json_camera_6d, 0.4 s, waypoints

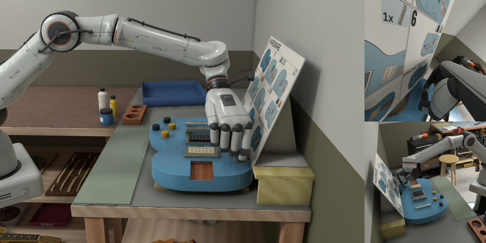R 142 104 981, 1 95 31, 24 30 -92, 0, tips 25 52 153, 26 79 156, 9 64 89, -14 61 79, -31 59 72. Base. Camera 512, 0 -94 -35
{"arm": {"position": [0.142, 0.104, 0.981], "rotation": [0.971, -0.085, 0.222, 0.237, 0.300, -0.924], "gripper": 0.000, "thumb": [0.025, 0.052, 0.153], "index": [0.026, 0.079, 0.156], "middle": [0.009, 0.064, 0.089], "ring": [-0.014, 0.061, 0.079], "little": [-0.031, 0.059, 0.072]}, "base": [0.000, 0.000, 0.000]}

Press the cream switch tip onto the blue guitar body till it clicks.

{"arm": {"position": [0.140, 0.108, 0.982], "rotation": [0.972, -0.082, 0.222, 0.237, 0.301, -0.924], "gripper": 0.001, "thumb": [0.028, 0.068, 0.146], "index": [0.029, 0.064, 0.147], "middle": [0.009, 0.064, 0.089], "ring": [-0.015, 0.061, 0.079], "little": [-0.030, 0.059, 0.073]}, "base": [0.000, 0.000, 0.000]}
